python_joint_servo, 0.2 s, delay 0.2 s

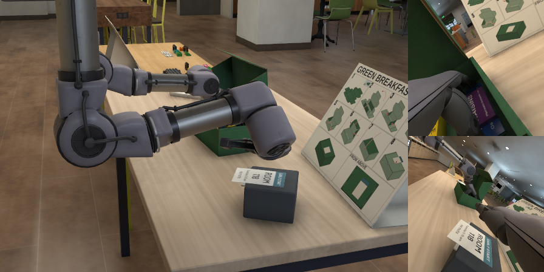R joints -8 5 108 52 -74 -59, 394 -142 891, 8 27 -96, 50 82 27, 31, tips 55 104 74, 31 145 95, 5 154 102, -20 145 98, -44 119 90. L joints 4 -4 81 -1 -47 4, 503 232 818, 1 -8 -100, -100 -4 0, 96, tips 15 17 120, 26 -109 122, 5 -110 123, -16 -105 122, -39 -99 105. Torso joints 591. Base. Camera -47 -1008 1345, 32 88 -35, 94 -34 1
right.servo_j([-0.141, 0.082, 1.888, 0.899, -1.300, -1.029])
right.gripper.move(0.031)
right.move_thumb(0.055, 0.104, 0.074)
right.move_index(0.031, 0.145, 0.095)
right.move_middle(0.005, 0.154, 0.102)
right.move_ring(-0.020, 0.145, 0.098)
right.move_little(-0.044, 0.119, 0.090)
left.servo_j([0.063, -0.064, 1.414, -0.018, -0.827, 0.063])
left.gripper.move(0.096)
left.move_thumb(0.015, 0.017, 0.120)
left.move_index(0.026, -0.109, 0.122)
left.move_middle(0.005, -0.110, 0.123)
left.move_ring(-0.016, -0.105, 0.122)
left.move_little(-0.039, -0.099, 0.105)
torso.move(0.591)
base.move(0.000, 0.000, 0.000)

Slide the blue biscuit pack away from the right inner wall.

right.gripper.move(0.030)
right.move_thumb(0.055, 0.104, 0.075)
right.move_index(0.030, 0.146, 0.095)
right.move_middle(0.005, 0.153, 0.103)
right.move_ring(-0.020, 0.145, 0.097)
right.move_little(-0.044, 0.122, 0.085)
left.servo_j([0.064, -0.008, 1.416, 0.045, -0.829, 0.052])
left.move_thumb(0.015, 0.012, 0.122)
left.move_index(0.026, -0.106, 0.123)
left.move_middle(0.005, -0.109, 0.124)
left.move_ring(-0.016, -0.104, 0.122)
left.move_little(-0.040, -0.101, 0.104)
